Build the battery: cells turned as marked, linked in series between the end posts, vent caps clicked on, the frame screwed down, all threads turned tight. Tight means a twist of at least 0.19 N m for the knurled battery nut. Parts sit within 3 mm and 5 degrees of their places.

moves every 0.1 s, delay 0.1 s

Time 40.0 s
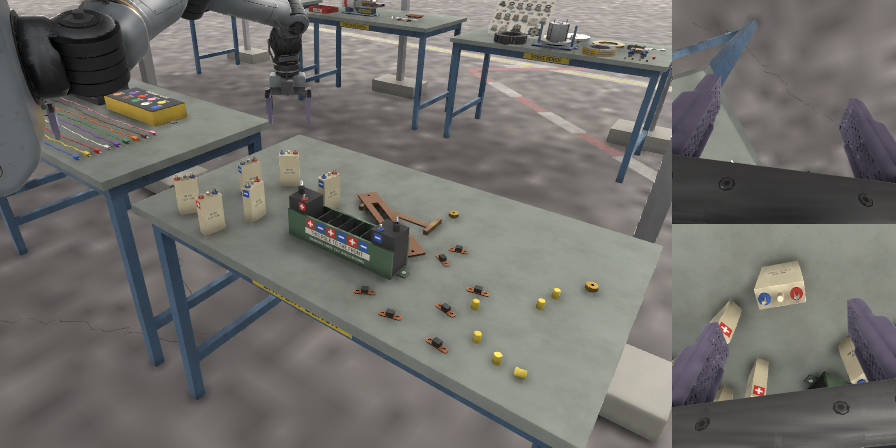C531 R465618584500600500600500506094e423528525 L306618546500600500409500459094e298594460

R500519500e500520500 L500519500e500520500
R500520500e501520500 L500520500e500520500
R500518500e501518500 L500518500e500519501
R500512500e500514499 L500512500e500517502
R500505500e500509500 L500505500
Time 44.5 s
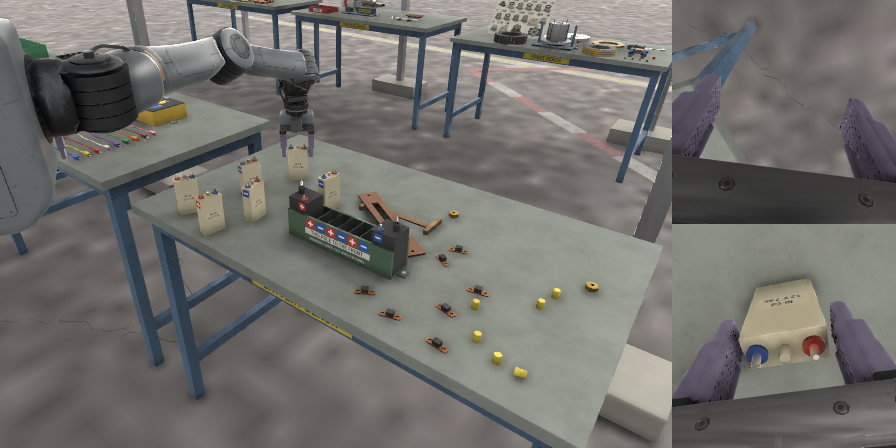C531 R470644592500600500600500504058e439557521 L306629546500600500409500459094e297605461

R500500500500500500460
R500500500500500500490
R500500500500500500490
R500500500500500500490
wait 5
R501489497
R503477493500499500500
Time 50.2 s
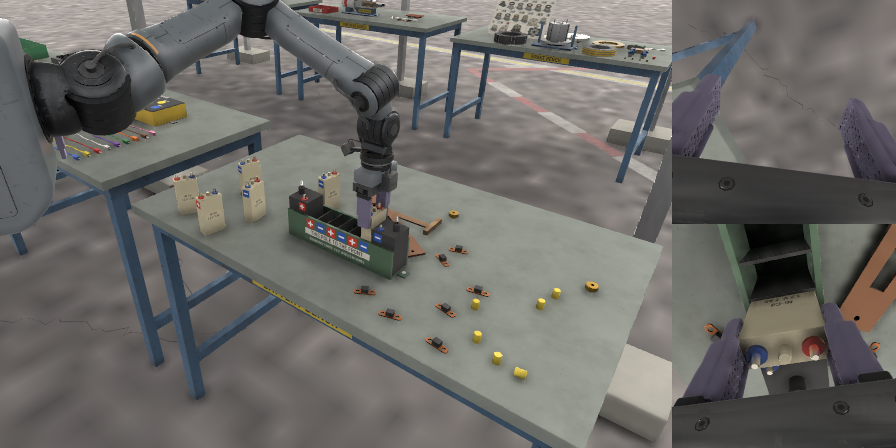C531 R519639484499600500562501578058e459531504 L305629545500600500409500459094e297605461

R500508500
R500504500500500500510
R500502500
hold
hold
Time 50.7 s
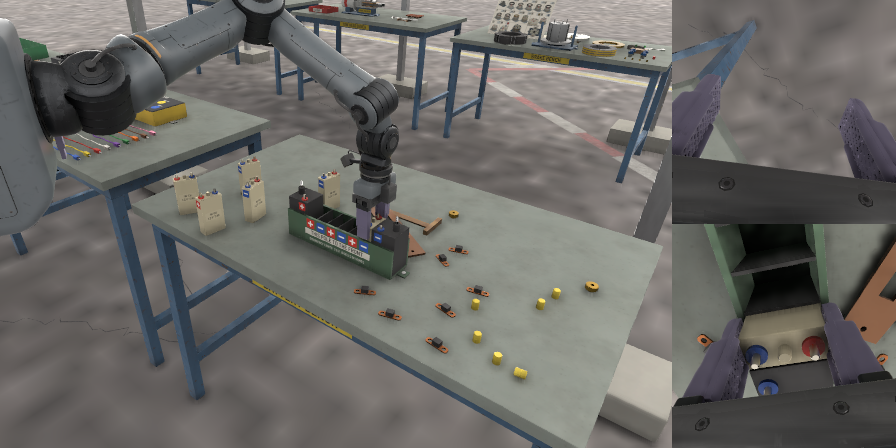C531 R519643484499600500562500578058e460532504 L306629546500600500409500459094e297605461

hold
hold
hold
hold
R500488500
R500475500500501500508
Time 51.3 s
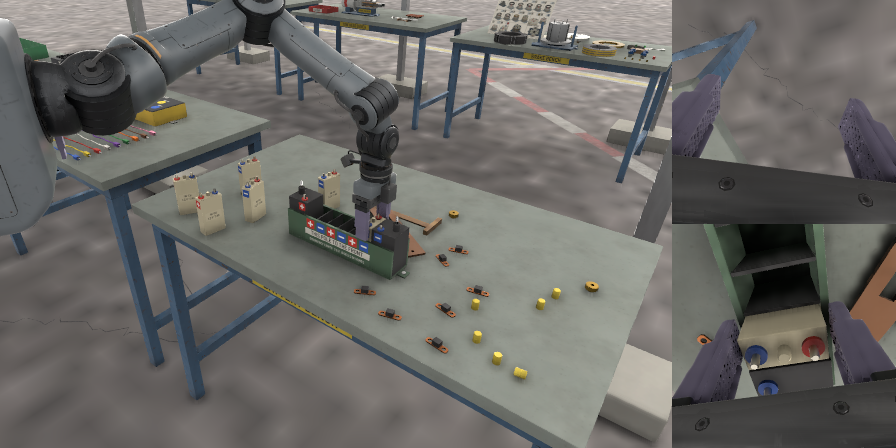C531 R519641484499600500562501578068e460532504 L305629545500600500409500459094e297605461

R500462500500502500500e489480501
R498455502500506500500
R489459508500518500500
R479470514500530500500
R471486519500536500500
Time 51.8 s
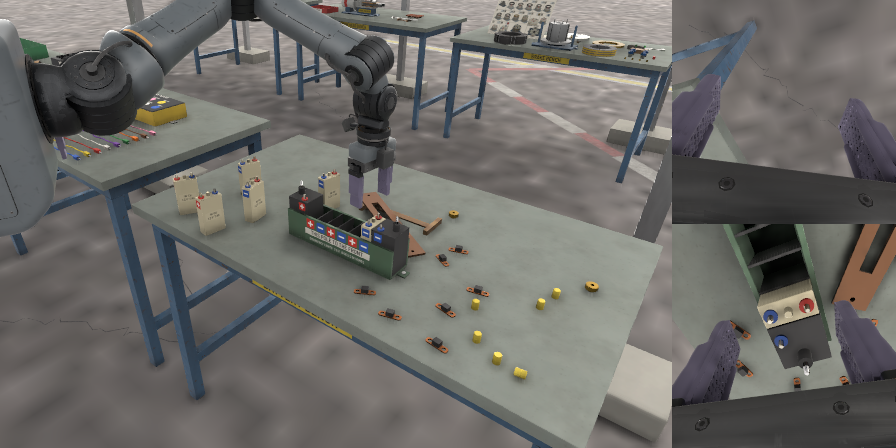C531 R514621487500600500581500559076e450519506 L306629546500600500409500459094e297605461

R468498521500539500500
R468504521500540501500
R468504521500540501500
R468504521500540500500e475482501
R467504522500540500500
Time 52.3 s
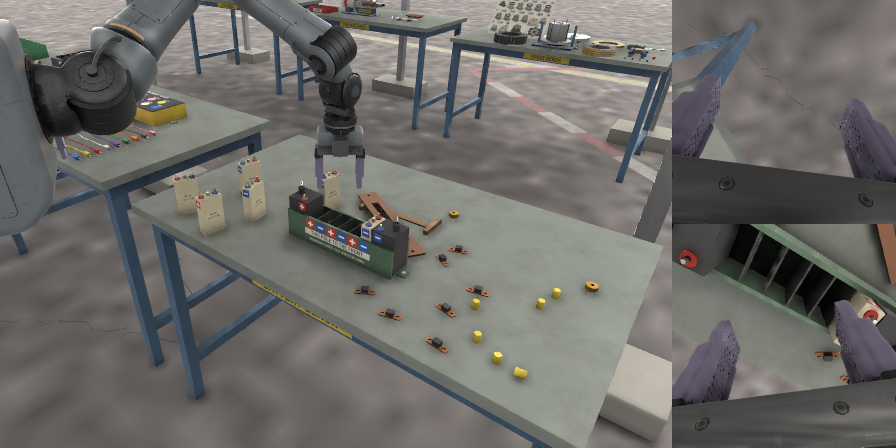C531 R497622498500600501599500488076e435509508 L306629546500600500409500459094e297605461

R468504521499540500500
R468503521499540500500
R468503521500540500500
R468504521500540500500e483486495
R468504521500540500500
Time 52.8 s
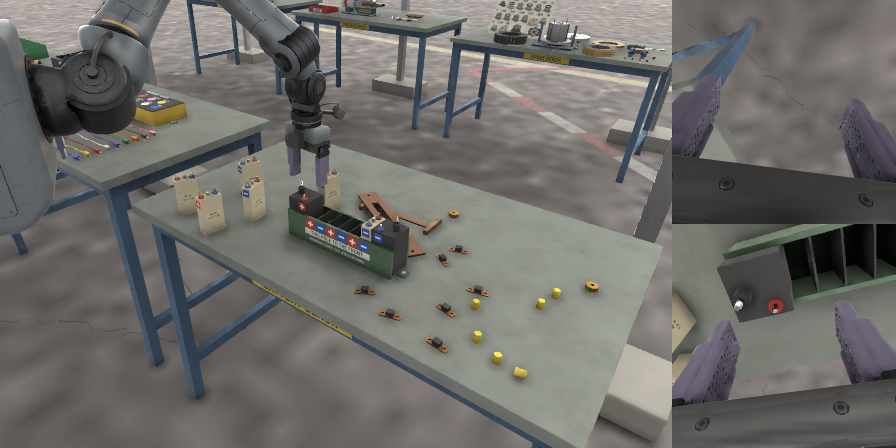C531 R479624510500600500564500423076e423502507 L306629546500600500409500459094e297605461

R468504521500540500500
R468505521500541500500
R468506521500540500500
R468507520500540500500e493493495
R468507521500540501500e495494495
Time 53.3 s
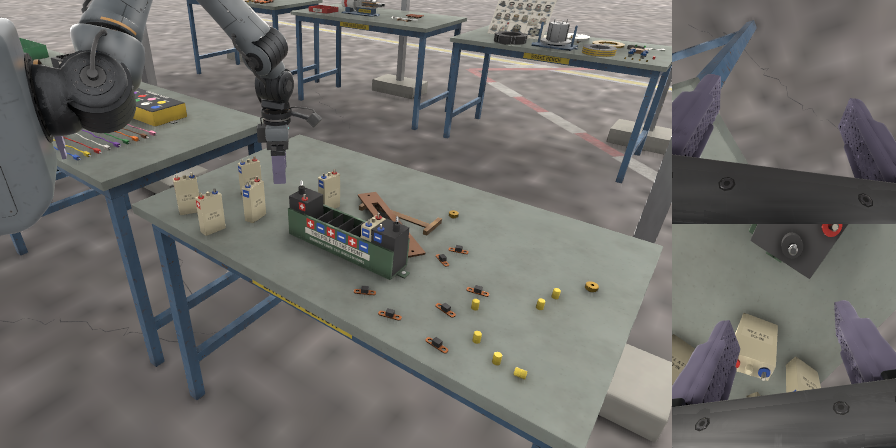C531 R461627521500600500493500400076e416497505 L305629546500600500409500459094e297604461

R467508522500535500500e493498498
R467510522500529500500e491501502
R473508518500518500500e493502503
R481506512500508500500e494503503
R491503506e496502502
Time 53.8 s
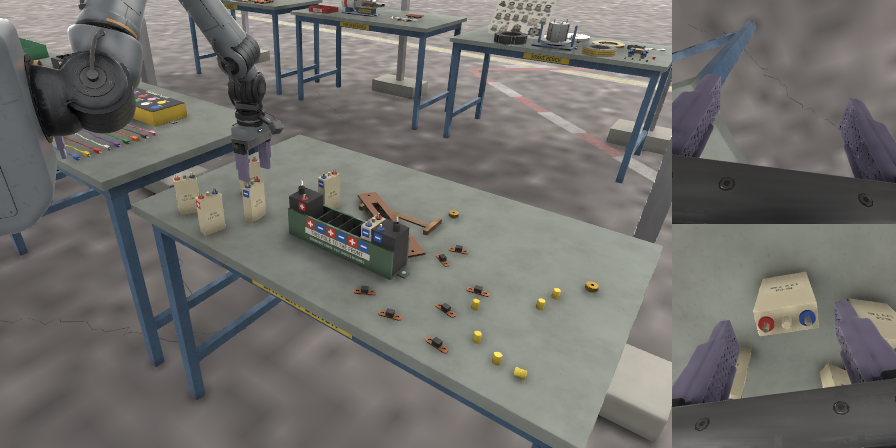C531 R446631531500600500451500413076e412497506 L305629546500600500409500459094e297605461

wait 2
R500500500
R500501500
R499508499
R499517499
R500522499
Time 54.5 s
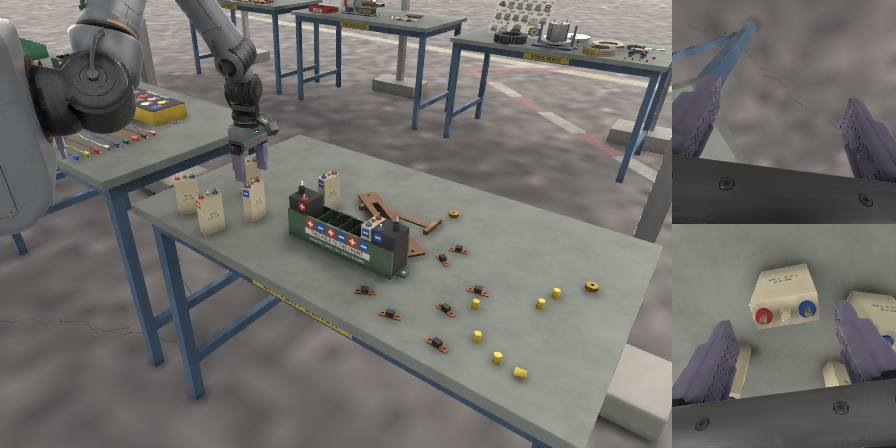C531 R445634532500600500451500413076e412500508 L306629546500600500409500459094e297605461

R500522500
R500519500
R500516500
R500509500
hold
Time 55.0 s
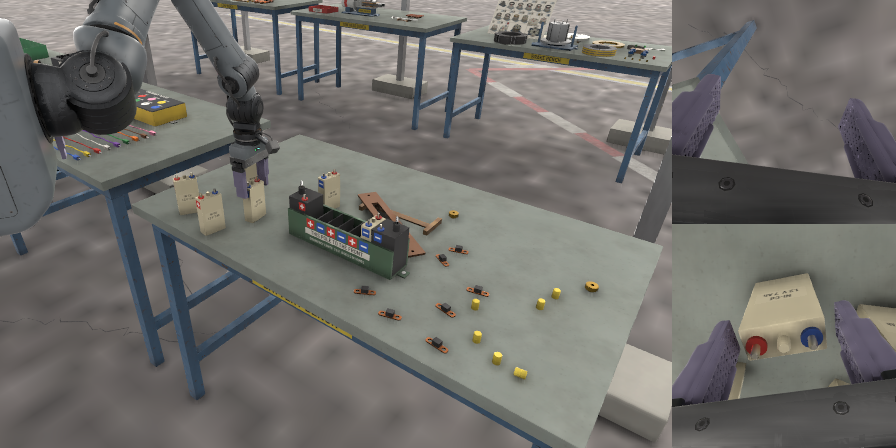C531 R445644532500600500451500413076e415507513 L306629546500600500409500459094e297605461

hold
R500499500500500500460
R500500500500500500460
R500500500500500500460
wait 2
R500500500500500500460
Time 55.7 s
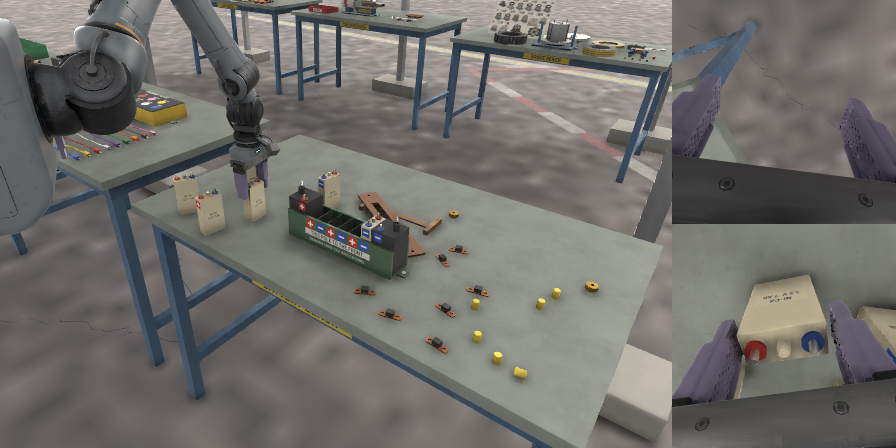C531 R445644532500600500451500413058e414507513 L306629546500600500409500459094e297605461

R500500500500500500460
R500500500500500500490
R500500500500500500490
R500500500500500500490
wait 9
R502488499500499500500
R505476497500496500500
R513465493500485500500
